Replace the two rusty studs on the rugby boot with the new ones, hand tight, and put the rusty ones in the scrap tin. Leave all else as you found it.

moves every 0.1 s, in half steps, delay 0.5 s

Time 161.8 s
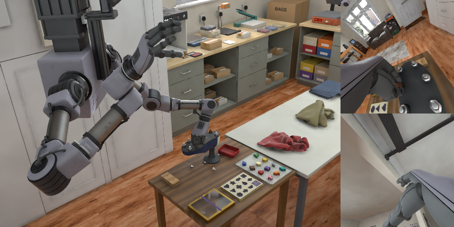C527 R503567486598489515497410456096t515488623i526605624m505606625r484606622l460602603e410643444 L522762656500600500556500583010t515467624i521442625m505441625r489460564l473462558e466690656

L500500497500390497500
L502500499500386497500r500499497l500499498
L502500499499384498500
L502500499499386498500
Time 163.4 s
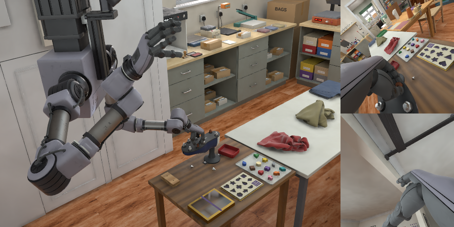C527 R502567486598489515497410456096t515488623i526605624m505606625r484606622l460602603e410643444 L523762656500600499421499439009t515466624i521442625m505442625r488458556l472461551e422708638

L501500502501388502500
L501500502500388503500
L501500502500384503500
L500500500500388503500
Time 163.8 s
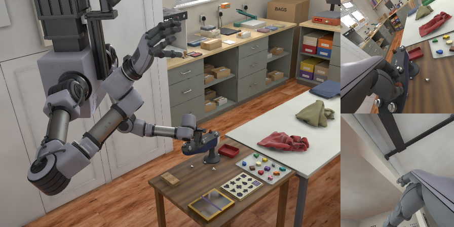C527 R502567486598489515497410456096t515488623i526605624m505606625r484606622l460602603e410643444 L523762656501600499490499401009t514466624i521442625m505442625r488458556l472461551e439705629

L500500500500398503500
L500500500500416503500
L500500500498450504500
hold
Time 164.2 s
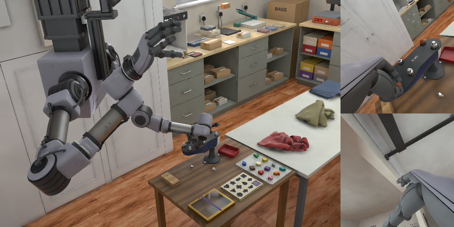C527 R502567486598489515497410456096t515488623i526605624m505606625r484606622l460602603e410643444 L523762656501600500572499431009t514466624i521442625m505442625r488458556l472461551e460696630

L500500500498496501500
hold
hold
L500500500498504501500t504482494i499509497m500509497l500499500
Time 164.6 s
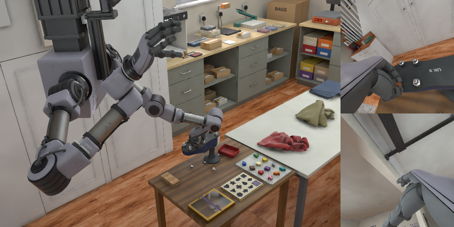C527 R503567486598489515497410456096t515488623i526605624m505606625r484606622l460602603e410643444 L523762656500600501596500473009t514466624i521442625m505442625r488458556l472461551e473687635

Lt501494498i500503499m500503499
L500500500500506500500t500501500i500499500m500500499l500501500
L500500500500506500500m500499500l500501500
L500500500500506500500t500501500
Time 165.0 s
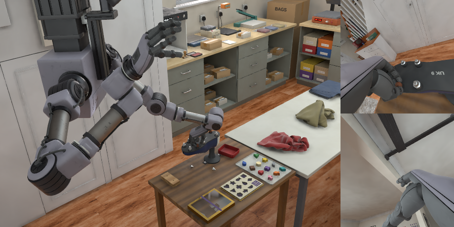C527 R503567486598489515497410456096t515488623i526605624m505606625r484606622l460602603e410643444 L523762656500600500597500474009t514466624i521442625m505442625r488458556l472461551e474687635

L502500499500510500500i500499500m500499500
L502500499500538500500t500502500i500497500m500497500
L502500499498572501500t500506500i501494500m500494500r500501503l500501502
L499502498500598500500t501505500m500494500r500501505l500501505
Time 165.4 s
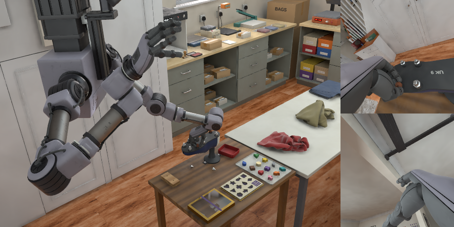C527 R503567486598489515497410456096t515488623i526605624m505606625r484606622l460602603e410643444 L523762656500600500596500471012t514468624i522440625m505440625r488458556l472461551e473687635

L499502498500614500500t501503500m500496500r500501505l500501506
L497502497500618500500m500499500r500501506l500501505
L500500497502622499500m500501500r500501505l500500504
L499500498502624499500r500501504
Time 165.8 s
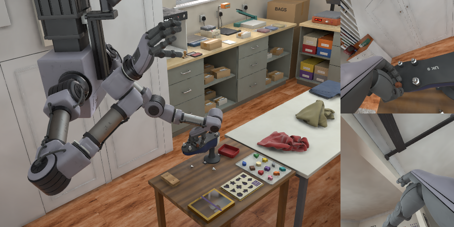C527 R503567486598489515497410456096t515488623i526605624m505606625r484606622l460602603e410643444 L523762656500600500579500439021t514471624i522436625m505435625r488458558l473462552e468691632

L497500500502624499500
L498500501502622499500
L498500501499620498500
L500500500499622498500
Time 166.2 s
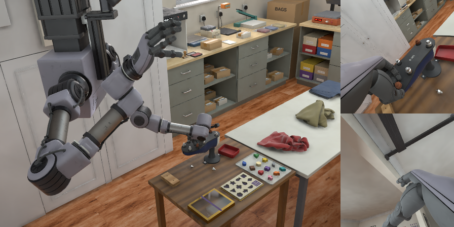C527 R503567486598489515497410456096t515488623i526605624m505606625r484606622l460602603e410643444 L523762656500600499518499402025t515473624i522434625m505433625r489460564l473463558e447702628

L500500500499624498500
L500500500499624498500
L500498500499620498500
L498498501497620500500
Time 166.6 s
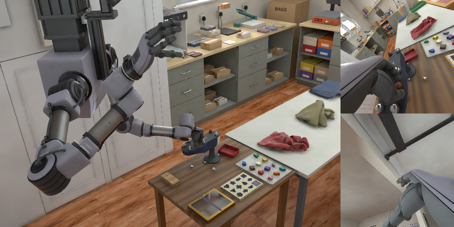C527 R503567486598489515497410456096t515488623i526605624m505606625r484606622l460602603e410643444 L523762655499600500437499423024t515473624i522434625m505434625r489460566l473462559e426708634

L500498500496620501500
L500498500496624501500
L501496502496622501500
L501496502496624501500
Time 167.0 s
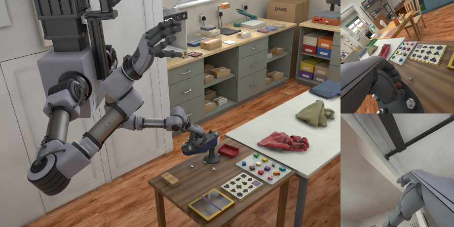C527 R503567486598489515497410456096t515488623i526605624m505606625r484606622l460602603e410643444 L523762656499600502400499510024t515473624i522434625m505434625r489460566l473462559e418707652

L501496502496624501500
L500498500496622501500
L500498500497622503500
L502496499500612503500
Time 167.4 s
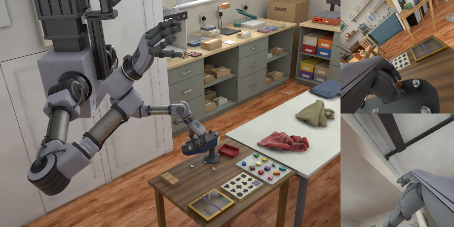C527 R502567486598489515497410456096t515488623i526605624m505606625r484606622l460602603e410643444 L522762656500600502444498583024t515473624i522434625m505434625r489460566l473462559e429702669

L502496499500592503500
L499496498498558504500
L499496498500520503500
hold
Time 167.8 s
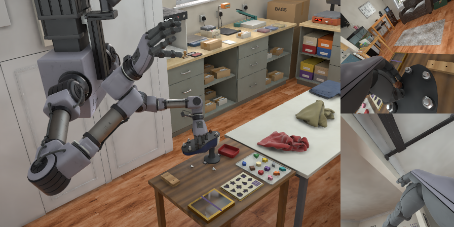C527 R503567486598489515497410456096t515488623i526605624m505606625r484606622l460602603e410643444 L523762656501600500525499597024t515473624i522434625m505434625r489460566l473462559e454695664

hold
Lt500499500i500502500m500502500
Lt500496500i500505500m500505500
Lm500505500
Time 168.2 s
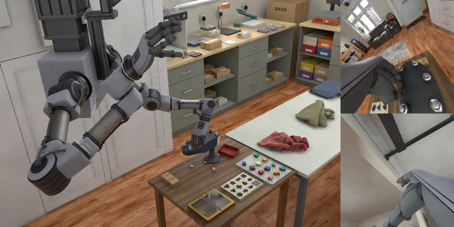C527 R503567486598489515497410456096t515488623i526605624m505606625r484606622l460602603e410643444 L523762656500600500557500582024t515473624i522434625m505434625r489460566l473462559e466690656

Lt500496500i500505500m500505500
Lt500497500i500505500m500505500
Lt500497500i500505500m500505500
Lt500501500i500501500m500505500
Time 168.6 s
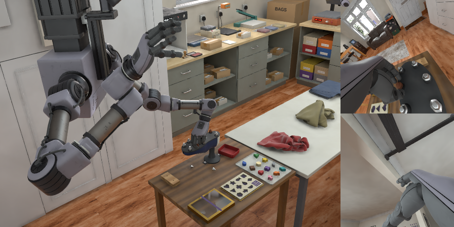C527 R503567486598489515497410456096t515488623i526605624m505606625r484606622l460602603e410643444 L522762656500600500556500583019t515471624i522437625m505437625r489460566l473462559e466690656

Lt500497499i500503499m500502499
L501500502t501489497i500506498m500504497r500500498l500500498
Lt501486496i499507498m500505497r500500497
L501500502500496500500l500500497
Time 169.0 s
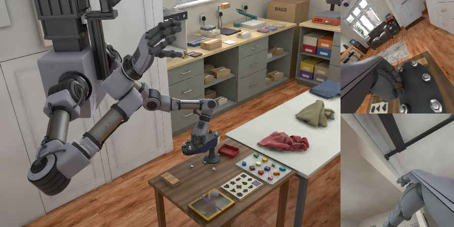C527 R503567486598489515497410456096t515488623i526605624m505606625r484606622l460602603e410643444 L522762656500600500556500583013t515470624i522441626m505443626r489460566l473462559e466690656

L500500500500470500500i499508497m500506497r500500497
L500500500500436500500r500500497l500500498
L500500500500408500500t502487496l500500498
L500500500500394500500t502485495i499509497m500507497r500500497l500500498
L500500500500386500500t502483495i499510497m500508497l500499498
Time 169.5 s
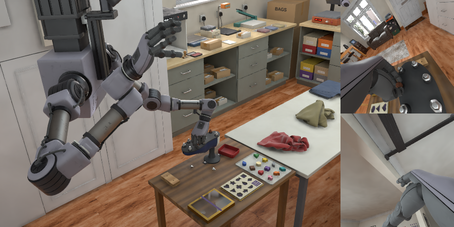C527 R503567486598489515497410456096t515488623i526605624m505606625r484606622l460602603e410643444 L522762656500600500556500583010t515467624i521441626m505442625r489460563l473462557e466690656

L500500500500386497500t502483494r500499497l500499498
L499500498500388497500i499510496l500499498
L500502497500388497500l500499498
L502502499499386498500t503483494m500508496r500499499
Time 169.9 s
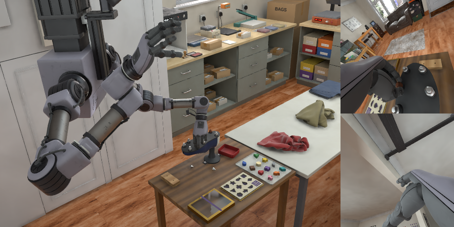C527 R503567486598489515497410456096t515488623i526605624m505606625r484606622l460602603e410643444 L522762656499600501491499600010t515467624i521441625m505443625r489460559l473462554e450696666

L502500499500386497500
L502500499502386499500
L500500497502384499500r500499499l500499499
L502500499502388499500
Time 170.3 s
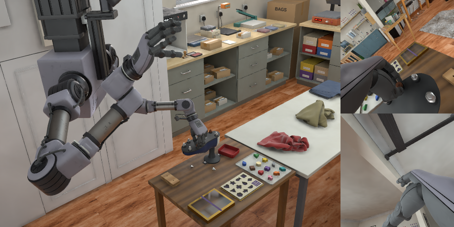C527 R503567486598489515497410456096t515488623i526605624m505606625r484606622l460602603e410643444 L523762656499600500422499562010t514467624i521442625m505443625r488459557l472461552e428702669

L502500499503386500500
L503500497503386500500
L503500497503384500500
L502500499503388500500
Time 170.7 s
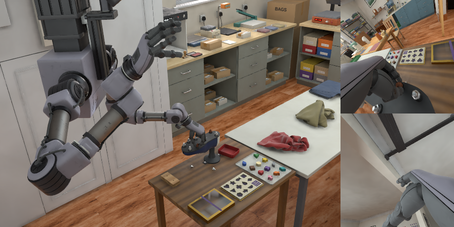C527 R503567486598489515497410456096t515488623i526605624m505606625r484606622l460602603e410643444 L523762656499600499401499486009t515467624i521442625m505443625r488458556l472460551e418707652

L503500497503386500500
L503500497501388502500
L504500499501386502500
L503500500501384502500
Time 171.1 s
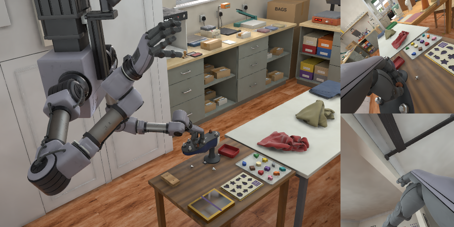C527 R502567486598489515497410456096t515488623i526605624m505606625r484606622l460602603e410643444 L523762656500600499434499425009t514467624i521442625m505443625r488457556l472459550e425708635

L503500500501386502500
L503500500500384503500
L503500500500388503500
L503500500500400503500
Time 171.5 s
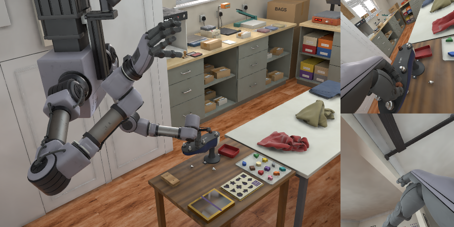C527 R502567486598489515497410456096t515488623i526605624m505606625r484606622l460602603e410643444 L523762656501600499509499400009t514467624i521442625m505443625r488457556l472459550e444703629

L500498500501418502500
L500498500500448500500
hold
hold
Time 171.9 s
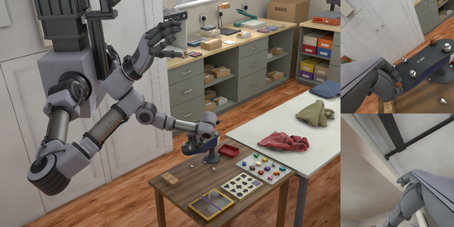C527 R502567486598489515497410456096t515488623i526605624m505606625r484606622l460602603e410643444 L523762656500600500579500438009t514467624i521442625m505443625r488457556l472459550e465693631

L503500500
Lt504489497i499508498m500506498
Lt504488497
Lt503490497i499507498m500505498
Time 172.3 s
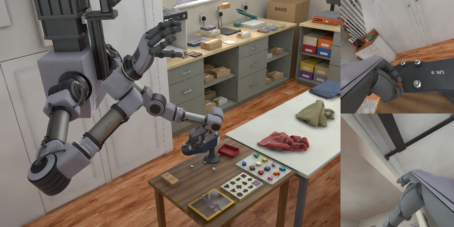C527 R503567486598489515497410456096t515488623i526605624m505606625r484606622l460602603e410643444 L523762656500600500596500473009t514467624i521442625m505443625r488457556l472459550e473687635

L501500502500502500500t500497499i500503499m500502499
L501500502500504500500t499500500i500500499m500500499
L503500500500504500500t499501500m500499500
L502500499500504500500i500499500
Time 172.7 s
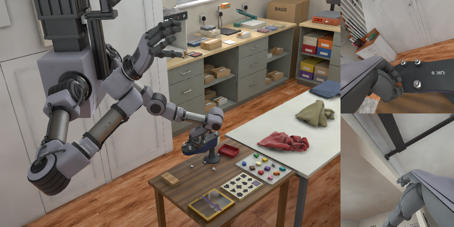C527 R502567486598489515497410456096t515488623i526605624m505606625r484606622l460602603e410643444 L523762656500600500596500473010t515467624i521441626m505442625r488457556l472459550e473687635

L500500500500506500500t500501500m500499500
L500500500500512500500t500503500i500498500m500497500
L502500499500538500500t500505500i501494499m500493499r500501503l500501502
L502502499500570500500i500495499m500492499r500502506l500501504
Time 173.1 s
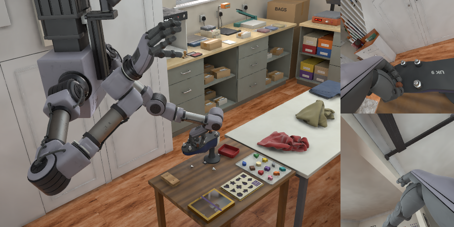C527 R502567486598489515497410456096t515488623i526605624m505606625r484606622l460602603e410643444 L523762656500600500596500471013t515468624i522440625m505441625r488457556l472459550e473687635

L499504498500598500500i500497500m500496500r500503507l500501504
L499502498500614500500t501500500r500501506l500501505
L499500498500620500500m500501501r500500504l500501504
L499500498502622499500m500501500r500500503l500501504
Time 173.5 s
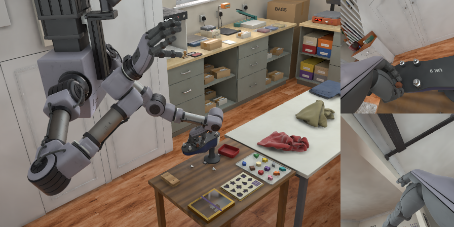C527 R503567486598489515497410456096t515488623i526605624m505606625r484606622l460602603e410643444 L523762656500600500589500453021t514472624i522435625m505436625r488458557l472460551e471689634

L499500498502622499500l500501503
L499500498502620499500
L500500500499622498500
L498500501499622498500
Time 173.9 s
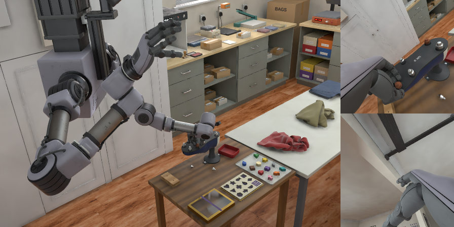C527 R503567486598489515497410456096t515488623i526605624m505606625r484606622l460602603e410643444 L523762656499600499527499404024t515473624i522434625m505433625r489460565l473461557e453699629

L498500501499624498500
L498500501499622498500
L498500501499622498500
L500498500497622497500
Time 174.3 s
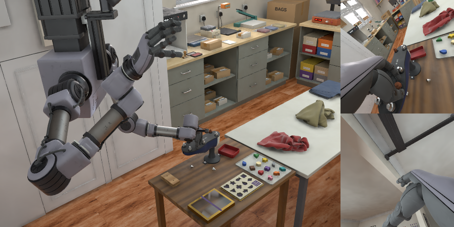C527 R503567486598489515497410456096t515488623i526605624m505606625r484606622l460602603e410643444 L523762655498600500444499417024t515472624i522434625m505434625r489460566l473462560e431707631

L500498500496622498500
L500498500497622500500
L500498500497624500500
L500496500496624501500
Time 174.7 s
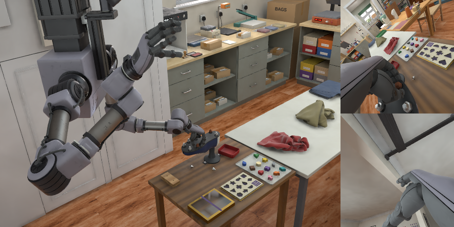C527 R503567486598489515497410456096t515488623i526605624m505606625r484606622l460602603e410643444 L523762655498600501403499478024t515472624i522434625m505434625r489460566l473462560e419708646

L501496502496620501500
L501496502496620501500
L501498502497622503500
L502496499497622503500
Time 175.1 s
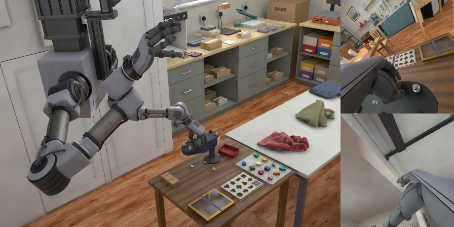C527 R503567486598489515497410456096t515488623i526605624m505606625r484606622l460602603e410643444 L522762655500600502428498569024t515472624i522434625m505434625r489460566l473462560e425703666

L502496499497610503500
L499496498500594503500
L499496498500558503500
hold
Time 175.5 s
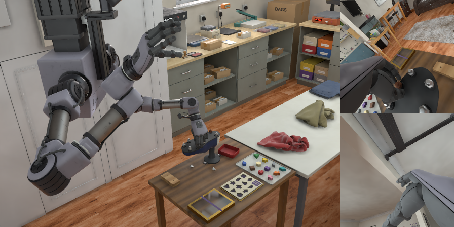C527 R502567486598489515497410456096t515488623i526605624m505606625r484606622l460602603e410643444 L522762656501600501495499600024t515472624i522434625m505434625r489460566l473462560e447697667

hold
L500500500501500502500
hold
hold
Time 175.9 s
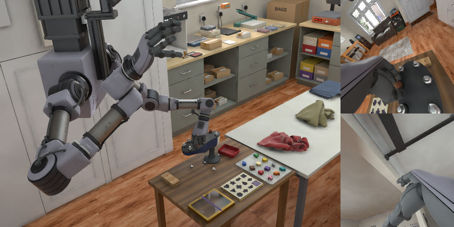C527 R503567486598489515497410456096t515488623i526605624m505606625r484606622l460602603e410643444 L523762656500600499556500583024t515472624i522434625m505434625r489460566l473462560e465691656

Li500502500m500501500
L500500500t500496500i500505500m500505500
hold
Li500505500m500505500
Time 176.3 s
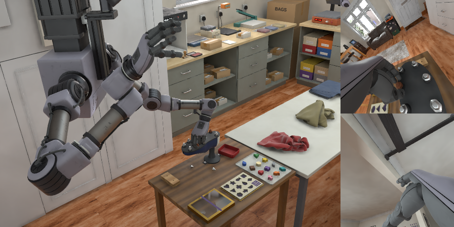C527 R503567486598489515497410456096t515488623i526605624m505606625r484606622l460602603e410643444 L523762656500600500557500582024t515472624i522434625m505434625r489460566l473462560e466690656

Lt500497500i500505500m500505500
Lt500497500i500505500m500505500
Lt500502500i500501500m500505500
Lt500502500m500503500
Lt500493498i500505498m500502498l500500499
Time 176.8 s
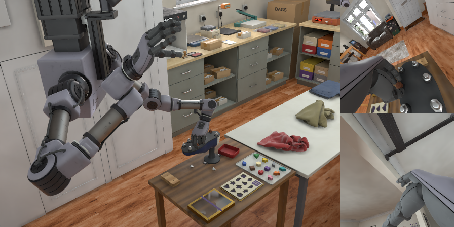C527 R503567486598489515497410456096t515488623i526605624m505606625r484606622l460602603e410643444 L522762656500600500557500582015t515469624i522439625m505439625r489460566l473462560e466690656

Lt501486497i499508498m500505497r500500497l500500497
L501500502500496500500t501488497
L500500500500468500500t501488496i499508497m500506497r500500497
L500500500502436499500t501488497r500500497l500500498
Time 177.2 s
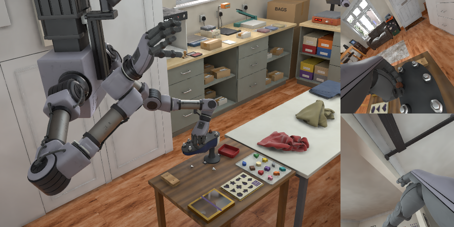C527 R503567486598489515497410456096t515488623i526605624m505606625r484606622l460602603e410643444 L522762656500600500557500582013t515470624i522441626m505443626r489460566l473462560e466690656

L498500501502410499500i499509497l500500498
L500500500499394498500t503485496i499510497r500500497l500500498
L500500500499388498500t503484494i499511496m500506497r500499497l500500498
L499502498499386498500t503483494m500507497l500499498
L499502498499386498500r500499498l500499498
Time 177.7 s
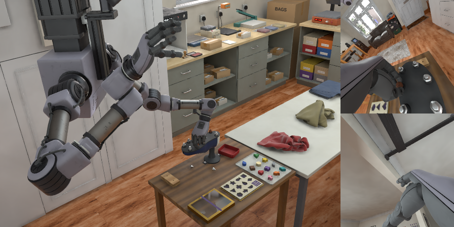C527 R503567486598489515497410456096t515488623i526605624m505606625r484606622l460602603e410643444 L522762656500600501538500593010t514468624i521441625m505444624r489460562l473462556e460693660

L499500498499384498500r500499498l500499498
L500500497500386497500
L500500497500386497500
L500500497502386499500r500499499l500499499
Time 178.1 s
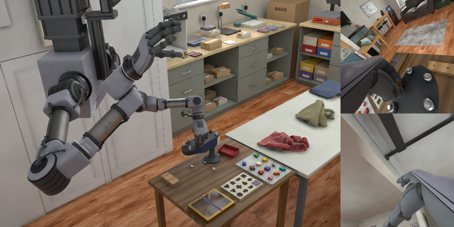C527 R503567486598489515497410456096t515488623i526605624m505606625r484606622l460602603e410643444 L523762656499600501462499593009t514467624i521442625m505444624r488459558l473462554e438699670

L500502497502384499500
L500502497502384499500
L502500496502384499500
L502500496503386500500
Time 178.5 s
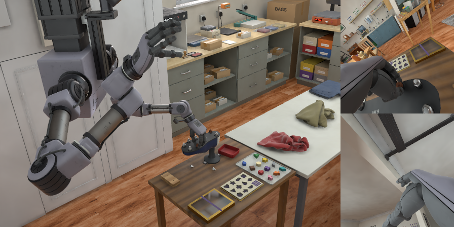C527 R503567486598489515497410456096t515488623i526605624m505606625r484606622l460602603e410643444 L523762656499600500411499546009t514467624i521442625m505444625r488458557l473461552e421705662

L502502496503388500500
L503500497503384500500t505483494m500506497
L503500497501386502500
L503500497501386502500
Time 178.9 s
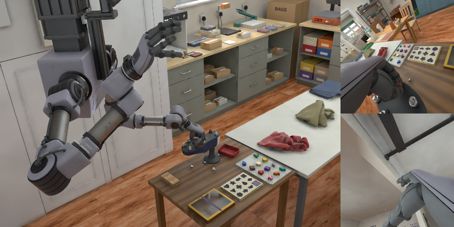C527 R503567486598489515497410456096t515488623i526605624m505606625r484606622l460602603e410643444 L523762656500600499406499466009t514467624i521442625m505444625r488458556l472460551e420708642

L503500497501388502500
L503500497501388502500
L504500499501386502500
L503500500501384502500
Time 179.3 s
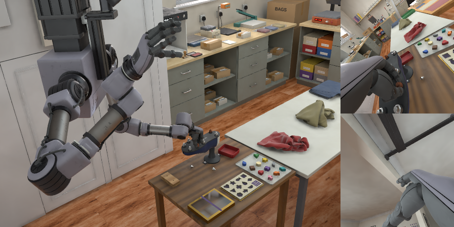C527 R502567486598489515497410456096t515488623i526605624m505606625r484606622l460602603e410643444 L523762656500600499470499405009t514467624i521442625m505444624r488458556l472460551e433706630

L503500500501388502500
L503500500498400501500
L501498502498416501500
L501496502498448501500i499513496m500506498
